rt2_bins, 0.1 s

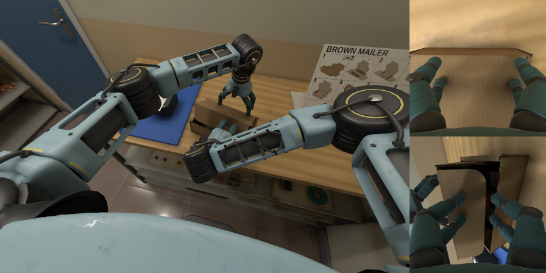R 430 10 979, 81 -22 -54, -52 14 -84, 36, tips 19 -26 131, 19 26 131, -19 26 131, -19 -27 131. L 574 2 976, 10 -3 -99, -26 -97 0, 104, tips 18 60 131, 19 -60 131, -19 -61 131, -19 61 131. Base. Head 14 57. Camera 120 17 1426, 52 13 -84, 24 -97 0

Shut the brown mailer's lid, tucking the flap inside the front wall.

0 128 128 126 128 130 128 159 128 127 128 128 128 128 128 129 128 128 127 128 128 128 128 128 128 128 17 128 128 128 128 128 128 128 128 128 128 128 128 128 128 128 128 128
